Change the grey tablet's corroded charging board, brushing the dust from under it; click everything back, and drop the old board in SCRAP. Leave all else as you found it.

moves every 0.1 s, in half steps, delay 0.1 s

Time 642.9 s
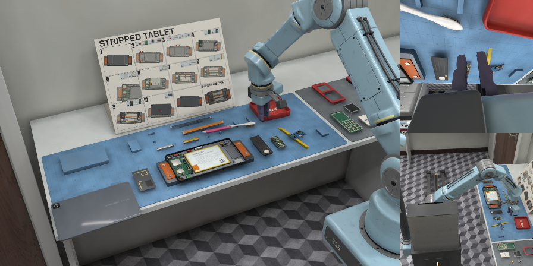C537 R546709545508600498580495560015e576601500

R523500492501568498500
R523500494501568498500
R522498493500568496500
R522498493500566496500
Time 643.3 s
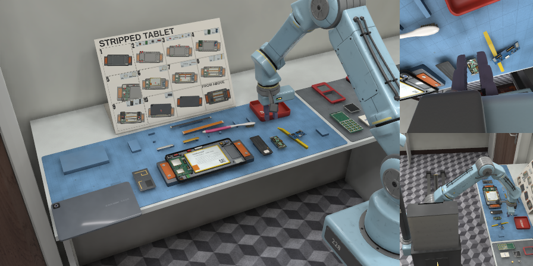C537 R550709544507600495598494519015e574599499

R522500493499566497500e500496496
R522500493499568497500e503496499
R522500493499568497500
R522500493499568497500
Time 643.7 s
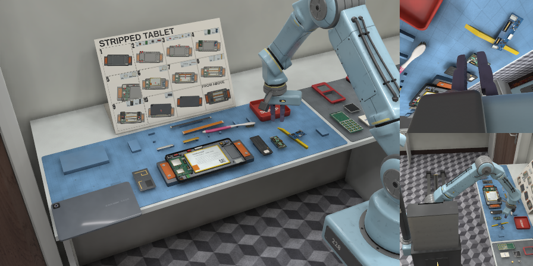C537 R555709542506599491594491467015e573598497

R523502492499566497500
R523500492497566496500
R522500493497566496500
R522500493499568497500
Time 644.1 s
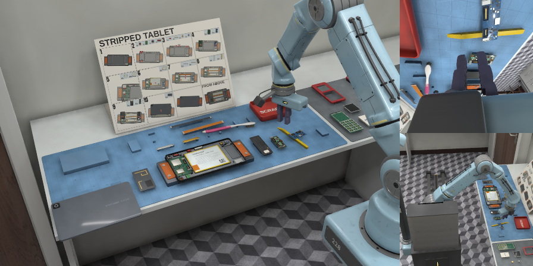C537 R560709541502599487561488421015e572597496

R520500492498568499500
R522500493497568501500
R522500493497566501500e510496498
R522498493496566498500e510494498
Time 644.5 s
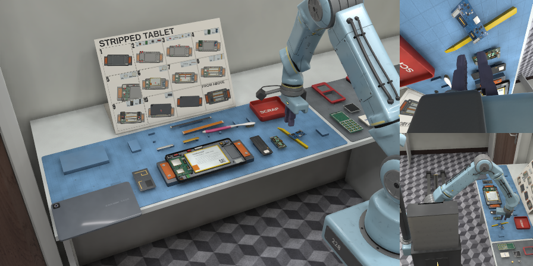C537 R565709539495599486514486402015e573596495

R523500492496568500500e505494498
R522500493497566501500e504494497
R522500493497566501500
R522502493497568501500
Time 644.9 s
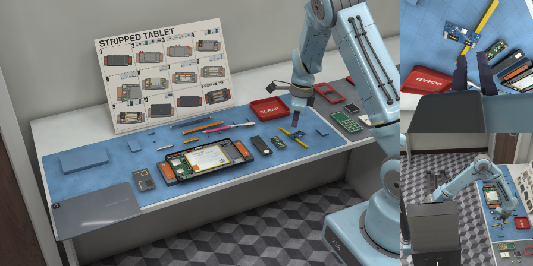C537 R570709537488598487463484409015e574595494

R522508493497566501500
R519518494498556499500
R514528494498544499500
R508522498498526499500
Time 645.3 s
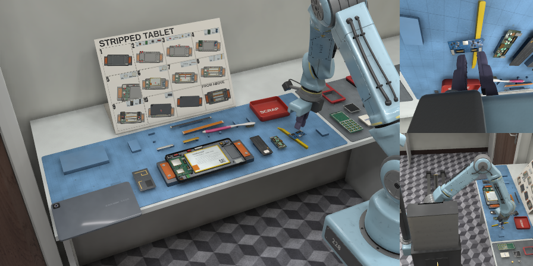C537 R574713536483598491428482433015e573596495

R503510499
hold
hold
hold
R499512502498500499500
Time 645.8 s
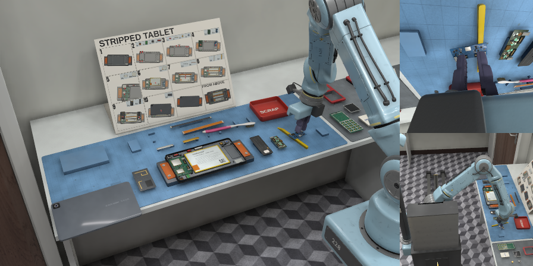C537 R574714536483598492425482436015e573597496

R500524504496500495500
R498520504
R499508502
hold
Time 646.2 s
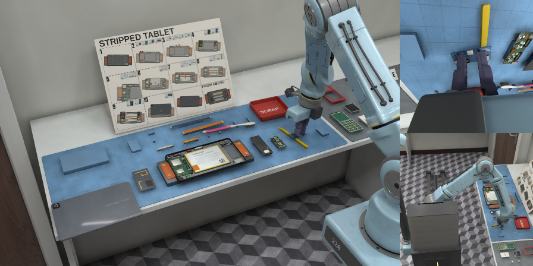C537 R574718537485598490425482436015e571600498

R500502500
hold
hold
R500504500500502500500
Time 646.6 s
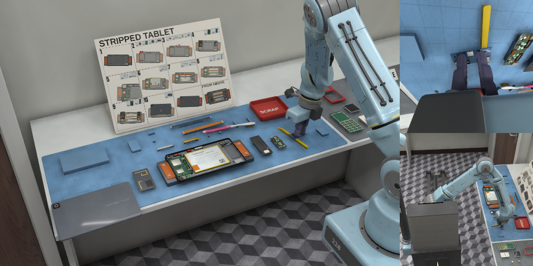C537 R574718537485598490425482436015e571601498

R499508497
R497506496
R496502498499500502500
R496500498
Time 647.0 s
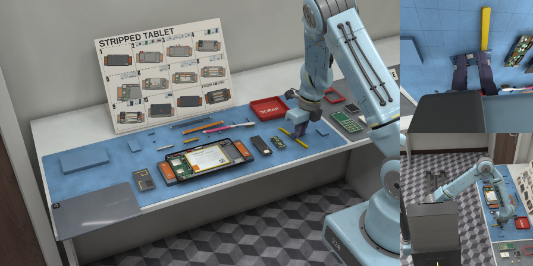C537 R573719536485598490425482437015e570601498

R498502499
R498502499500500500492
R498502499
hold
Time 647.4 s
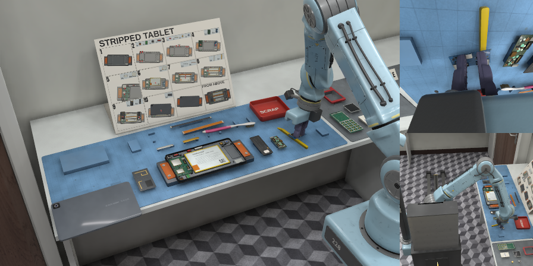C537 R573719536485598490425482437009e570601498

hold
R500502500500500500497
hold
hold
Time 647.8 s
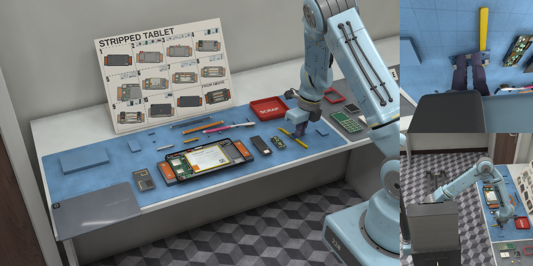C537 R573719536485598490425482437008e570601498

R500502500
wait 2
R500496500
R498486499
R495462497500496500500e505474478
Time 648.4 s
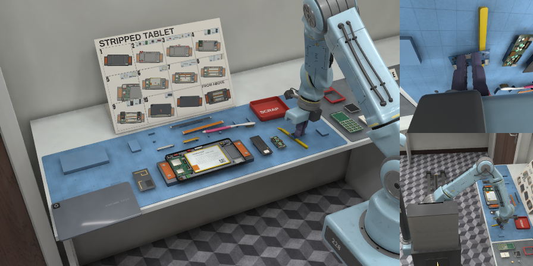C537 R573719536485598490425482437008e570601498

R485444494503490499500e504462463
R458456485505470498500
R426480472506450497500
R413496468506442497500
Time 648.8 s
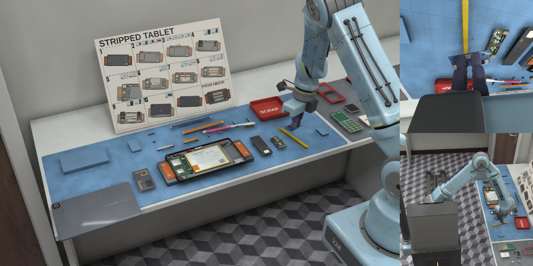C537 R566710533487599490436484425008e570594491

R411498467508440498500
R413500468509440496500
R413500468509442496500
R411500467508442498500
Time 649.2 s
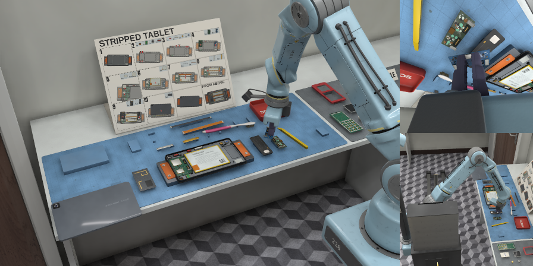C537 R545709525495600493481492402008e558594480

R413500468508440498500e467504469
R411502467508440498500
R415504469508444498500
R433518476506456497500
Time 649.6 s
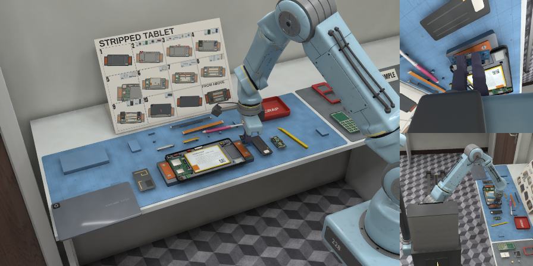C537 R526710517499600498525498403008e550595473

R458532485504470497500
R481528492502486501500
R495512497
R500502500500500500500
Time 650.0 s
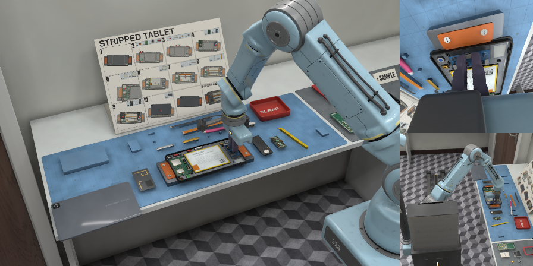C537 R520715515500600500539500408008e545599473

hold
hold
hold
R503504499
R503508499
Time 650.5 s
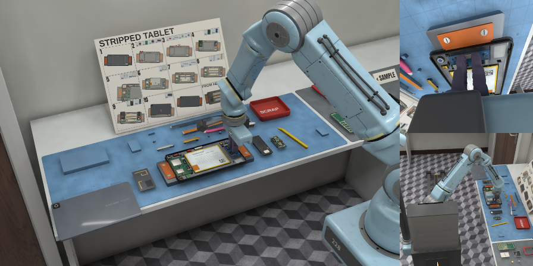C537 R520715515500600500539500408008e545599473

hold
R500504500
R500508500
R500510500
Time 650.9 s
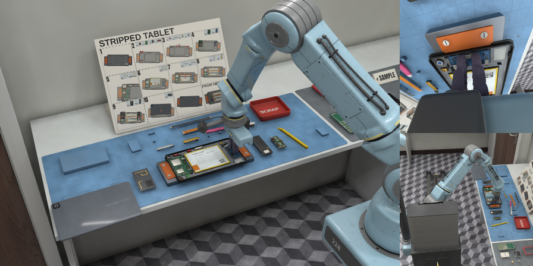C537 R520716515500600500538500408008e545600474

R500516500
R500518500500500500500
R500518500
R500516500
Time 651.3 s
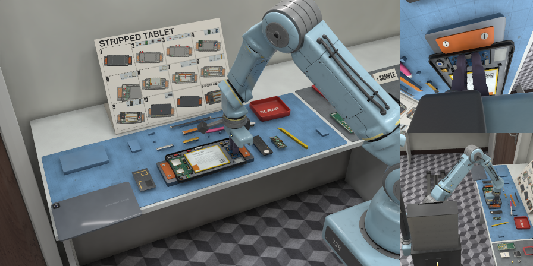C537 R520716515499600500538500408008e545600474

R500508500
R500500500
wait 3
R500500500500500500508
hold
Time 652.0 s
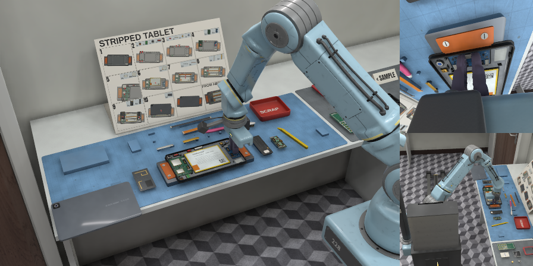C537 R520716515500600500538500408008e545600474

hold
hold
hold
R500498500
R499496502
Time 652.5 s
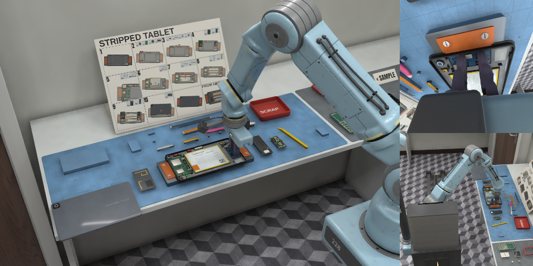C537 R520716515500600500538500408016e545600474

R499496502
hold
hold
R499476506499500502500
R495458518498500504500
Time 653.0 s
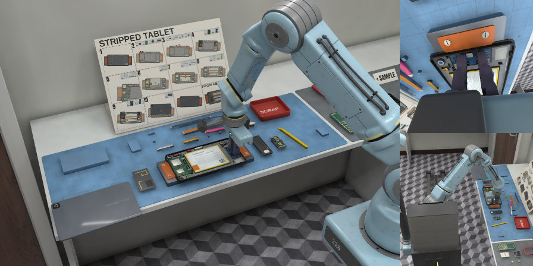C537 R520716515500600500538500408016e545599474

R485466553496500512500
R476488589492498519500
R472498608491496522500e539540593
R472500608490496524500
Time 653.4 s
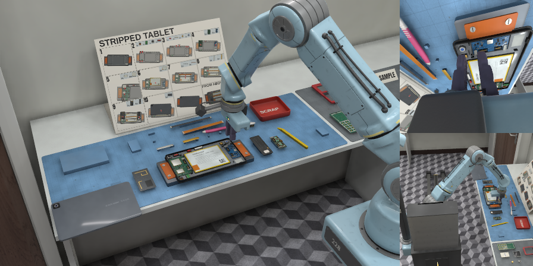C537 R517709526492600496539500408016e550600480

R472502609490498524500
R473510603491498522500
R480530573494498515500
R489548537497498510500
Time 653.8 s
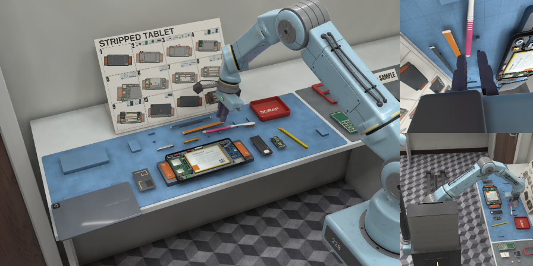C537 R510710552474596488541499409016e557616502

R493538512
R500516504
hold
hold
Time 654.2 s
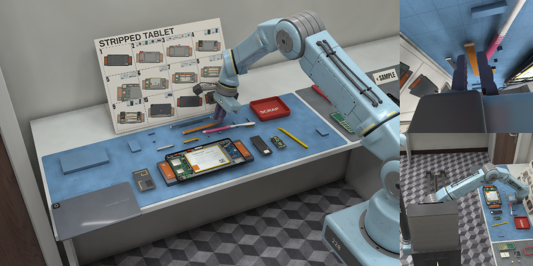C537 R509716554472595487542500409016e557621505

R500506500
R501510498500502500500
R502510496
R502506496
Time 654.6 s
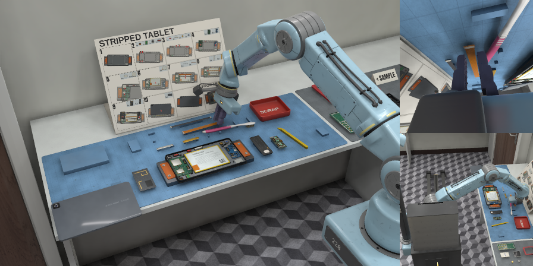C537 R509718554471595487541500409016e557621505

hold
hold
R500500500500500500493
hold
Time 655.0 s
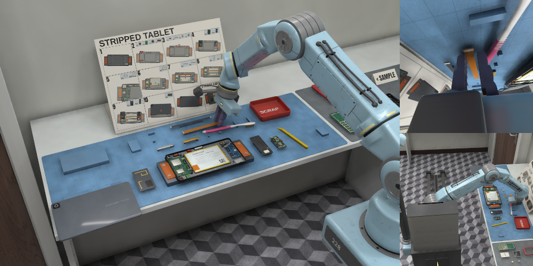C537 R509718554471595487541500409016e557621505

hold
R500500500500500500496
hold
hold
